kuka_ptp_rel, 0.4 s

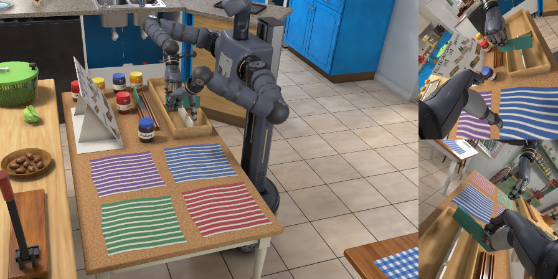R joints 103 27 -92 120 87 -45 20, 389 80 161, 3 12 -99, 21 97 13, 0, tips 17 39 124, 23 55 125, 5 51 126, -13 48 122, -28 49 109. L joints 81 75 -57 104 117 -85 -37, 450 320 213, 0 0 -100, -35 94 0, 96, tips 15 12 123, 21 -106 124, 4 -106 125, -13 -107 122, -28 -104 102. Torso joints 582. Base. Camera 1034 1752 1035, -37 -77 -52, -91 41 5

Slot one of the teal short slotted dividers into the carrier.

R: PTP_REL {A1 -3.35, A2 -3.75, A3 2.41, A4 -3.40, A5 8.75, A6 -0.81, A7 -15.84}
L: PTP_REL {A1 0.03, A2 -0.03, A3 0.00, A4 0.03, A5 -0.02, A6 -0.01, A7 0.07}
